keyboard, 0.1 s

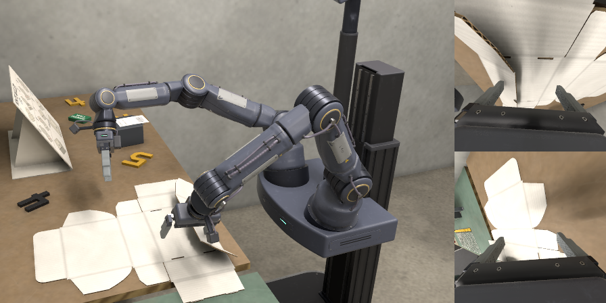R -334 735 1360, 11 82 -56, -17 57 80, 110. L -92 792 1163, -32 84 45, -91 -15 -38, 110. Base. Camera 844, 1 43 90, 100 -2 0

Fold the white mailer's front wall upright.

R> a8 w3 k2 e1
